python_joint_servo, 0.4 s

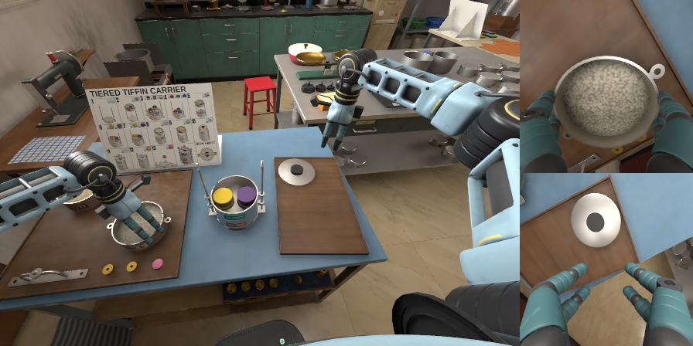R joints 99 52 -99 69 -84 89 -125, 563 -373 175, 0 0 -100, 79 -62 0, 49, tips 19 -32 131, 19 33 131, -19 32 131, -19 -32 131. L joints 84 52 -99 96 -95 77 -93, 490 246 55, 0 0 -100, -75 -67 0, 112, tips 19 73 127, 19 -74 127, -19 -73 127, -19 74 127. Torso joints 663. Base. Head -15 48. Camera 130 -21 581, 64 -17 -75, -26 -97 0
right.servo_j([1.724, 0.900, -1.737, 1.200, -1.466, 1.559, -2.186])
right.gripper.move(0.049)
right.move_thumb(0.019, -0.032, 0.131)
right.move_index(0.019, 0.033, 0.131)
right.move_middle(-0.019, 0.032, 0.131)
right.move_ring(-0.019, -0.032, 0.131)
left.servo_j([1.473, 0.908, -1.732, 1.680, -1.659, 1.343, -1.625])
left.gripper.move(0.112)
left.move_thumb(0.019, 0.073, 0.127)
left.move_index(0.019, -0.074, 0.127)
left.move_middle(-0.019, -0.073, 0.127)
left.move_ring(-0.019, 0.074, 0.127)
torso.move(0.663)
base.move(0.000, 0.000, 0.000)
head.move(-0.258, 0.839)

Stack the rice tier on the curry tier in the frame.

right.servo_j([1.725, 0.901, -1.736, 1.201, -1.466, 1.559, -2.186])
right.move_index(0.019, 0.032, 0.131)
left.servo_j([1.491, 0.916, -1.722, 1.694, -1.648, 1.365, -1.621])
left.move_thumb(0.019, 0.043, 0.135)
left.move_index(0.019, -0.027, 0.135)
left.move_middle(-0.019, -0.028, 0.135)
left.move_ring(-0.019, 0.028, 0.134)
